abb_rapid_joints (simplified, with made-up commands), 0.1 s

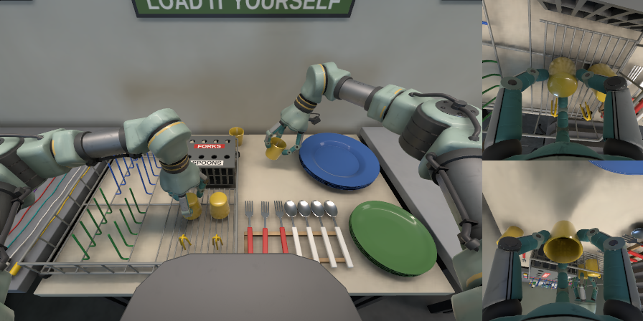R joints 89 25 -94 60 -95 91 13, 623 -122 860, -5 38 -92, -99 13 11, 49, tips 0 -31 146, 29 17 146, -29 17 146. L joints 79 37 -81 122 -138 119 -7, 417 143 840, 3 0 -100, 65 -76 2, 49, tips 0 32 147, 28 -17 147, -28 -15 146. Torso joints 282. Base. Head 0 46. Camera 107 0 1319, 69 0 -72, 0 -100 0
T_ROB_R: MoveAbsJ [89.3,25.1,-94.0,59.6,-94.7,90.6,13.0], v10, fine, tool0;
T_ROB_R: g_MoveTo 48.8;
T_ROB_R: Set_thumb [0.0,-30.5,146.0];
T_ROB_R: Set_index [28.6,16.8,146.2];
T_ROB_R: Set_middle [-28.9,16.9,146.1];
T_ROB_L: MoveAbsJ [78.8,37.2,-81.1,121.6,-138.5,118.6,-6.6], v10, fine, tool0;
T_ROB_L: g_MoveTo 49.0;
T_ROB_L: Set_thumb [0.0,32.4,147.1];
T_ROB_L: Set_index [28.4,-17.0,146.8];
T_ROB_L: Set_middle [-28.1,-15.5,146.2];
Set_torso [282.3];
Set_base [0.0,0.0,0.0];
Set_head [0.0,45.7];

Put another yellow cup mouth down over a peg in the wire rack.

T_ROB_R: MoveAbsJ [82.0,32.9,-82.4,68.0,-81.7,88.2,6.8], v500, fine, tool0;
T_ROB_R: g_MoveTo 34.0;
T_ROB_R: Set_thumb [0.0,-18.2,142.2];
T_ROB_R: Set_index [11.5,6.8,139.6];
T_ROB_R: Set_middle [-12.8,8.0,140.2];
T_ROB_L: MoveAbsJ [81.9,39.2,-75.7,125.2,-135.6,119.8,-8.9], v300, fine, tool0;
T_ROB_L: g_MoveTo 70.8;
T_ROB_L: Set_thumb [0.0,45.4,147.1];
T_ROB_L: Set_index [38.4,-22.9,146.8];
T_ROB_L: Set_middle [-39.1,-22.5,147.2];
Set_base [-0.1,-0.2,0.0];
